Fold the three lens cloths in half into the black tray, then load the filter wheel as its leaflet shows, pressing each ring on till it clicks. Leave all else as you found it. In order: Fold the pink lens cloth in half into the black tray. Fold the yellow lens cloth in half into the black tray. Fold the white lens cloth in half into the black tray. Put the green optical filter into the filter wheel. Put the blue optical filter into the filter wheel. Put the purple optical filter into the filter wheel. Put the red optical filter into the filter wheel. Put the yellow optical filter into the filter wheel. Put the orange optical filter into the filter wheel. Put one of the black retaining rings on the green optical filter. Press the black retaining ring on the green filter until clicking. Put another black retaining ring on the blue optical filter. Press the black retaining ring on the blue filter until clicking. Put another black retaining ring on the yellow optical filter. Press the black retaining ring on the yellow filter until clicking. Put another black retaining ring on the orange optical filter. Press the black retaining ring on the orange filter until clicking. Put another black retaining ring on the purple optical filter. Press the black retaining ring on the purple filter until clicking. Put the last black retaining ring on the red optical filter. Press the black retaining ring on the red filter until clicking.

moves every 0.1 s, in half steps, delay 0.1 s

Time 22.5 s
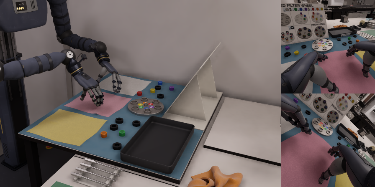C524 R448663578500600500591500458084t515496625i521597626m504595625r487597622l472596606e361615539 L462659607476582448409500542096t515512623i521397625m504394625r488393622l473397603e395620700

R499516502e501500498
R500514500t500500499
R501512498t500502499
R500510500t500503500
Rt500503501i500498501m500498500
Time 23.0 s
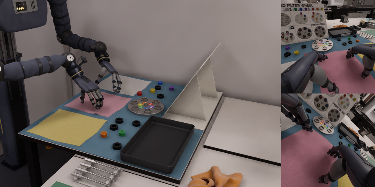C524 R448667578500600500591500458080t515498624i521593625m504594625r487594622l472594607e361615539 L462659607476582448409500542096t515512623i521397625m504394625r488393622l473397603e395620700

R500502500t500502500i500501500m500499500
Ri500501500
Rm500501500
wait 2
R498504499
R498506499
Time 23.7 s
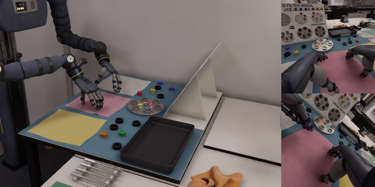C524 R448667578500600500591500458078t515501624i521594626m504593625r487594622l472594607e361615539 L462659607476582448409500542096t515512623i521397625m504394625r488393622l473397603e395620700

R500508500
R500508500
R499510502
hold
hold
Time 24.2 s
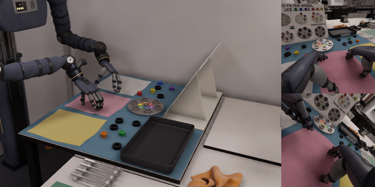C524 R449668578501600500591499458078t515501624i521594626m504593625r487594622l472594607e361615540 L462659607476582448409500542096t515512623i521397625m504394625r488393622l473397603e395620700

Rt500499500
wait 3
Rt501499500
hold
Rm500501501
hold
Rm501502501
Rt501504500i500497500m500496501r500496500l500496502
Rt500512500i500489500m500488500r500488500l500488502
Ri500489500r500488500
Rt500512500i500490500m501500500r500488500l500489500
Rt501501500i500494500m501500500r500498500l500500499
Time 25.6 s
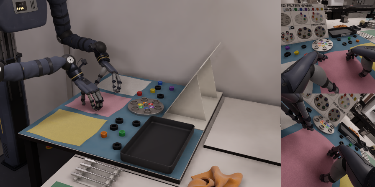C524 R449668578501600500591499458066t514505624i521583626m503589625r487582622l473582610e361615540 L462659607476582448409500542096t515512623i521397625m504394625r488393622l473397603e395620700

Rt501514500i500494500m501495500r500499500
R498508499t502529496i499486498m500491499r500501500l500503500
Rt503540492i499480497m500488499
Rt503538490i499480496m500487498r500495500l500495500
Rt502524491i500482496m500485498r500489500l500489500
